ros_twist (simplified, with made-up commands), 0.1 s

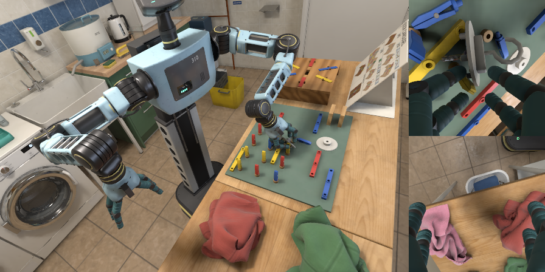R 361 -441 257, 0 0 -100, 0 100 0, 112, tips 19 -66 131, 19 66 131, -19 66 131, -19 -66 131. L 471 144 82, 35 39 -85, 33 80 50, 23, tips 19 20 131, 19 -20 131, -19 -18 131, -19 18 131. Base. Camera 796 -450 776, -62 40 -68, 67 71 -19

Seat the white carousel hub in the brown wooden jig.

right_twist: {linear: {x: 0.000, y: 0.000, z: 0.000}, angular: {x: 0.00, y: 0.00, z: 0.00}}
right_gripper: {position: 0.112}
right_thumb: {thumb_x: 0.000, thumb_y: 0.000, thumb_z: 0.000}
right_index: {index_x: 0.000, index_y: 0.000, index_z: 0.000}
right_middle: {middle_x: 0.000, middle_y: 0.000, middle_z: 0.000}
right_ring: {ring_x: 0.000, ring_y: 0.000, ring_z: 0.000}
left_twist: {linear: {x: -0.009, y: -0.010, z: 0.023}, angular: {x: 0.00, y: 0.00, z: 0.00}}
left_gripper: {position: 0.022}
left_thumb: {thumb_x: 0.000, thumb_y: 0.000, thumb_z: 0.000}
left_index: {index_x: 0.000, index_y: 0.000, index_z: 0.000}
left_middle: {middle_x: 0.000, middle_y: 0.000, middle_z: 0.000}
left_ring: {ring_x: 0.000, ring_y: 0.000, ring_z: 0.000}
cmd_vel: {linear: {x: 0.000, y: 0.000}, angular: {z: 0.00}}
